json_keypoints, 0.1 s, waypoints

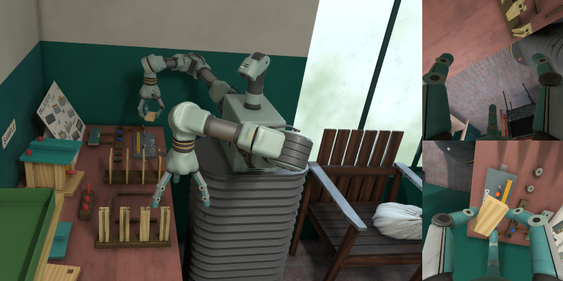R 383 -385 188, 0 0 -100, 95 -30 0, 50, tips 0 -36 147, 26 17 146, -26 18 146. L 339 419 288, 0 0 -100, 0 -100 0, 142, tips 0 82 147, 71 -41 147, -71 -41 147. Base. Camera 493 1381 946, -21 -87 -44, -98 18 10
{"right": {"points": [382.8, -385.0, 307.9, 349.5, -374.5, 187.8, 416.2, -395.9, 187.9], "thumb": [0.0, -36.2, 146.6], "index": [25.9, 17.4, 146.0], "middle": [-26.3, 17.7, 146.0]}, "left": {"points": [339.5, 419.3, 408.3, 339.4, 338.1, 288.4, 339.3, 500.2, 288.2], "thumb": [0.0, 82.0, 146.6], "index": [71.1, -41.1, 146.5], "middle": [-71.1, -41.1, 146.5]}, "base": [0.0, 0.0, 0.000]}

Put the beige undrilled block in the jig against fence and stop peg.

{"right": {"points": [381.4, -388.6, 298.6, 354.6, -385.4, 178.6, 408.1, -392.2, 178.6], "thumb": [0.0, -29.2, 145.6], "index": [21.9, 13.5, 145.1], "middle": [-22.3, 13.7, 145.0]}, "left": {"points": [339.4, 418.6, 408.5, 339.4, 337.5, 288.6, 339.3, 499.6, 288.5]}, "base": [0.0, 0.0, -0.001]}
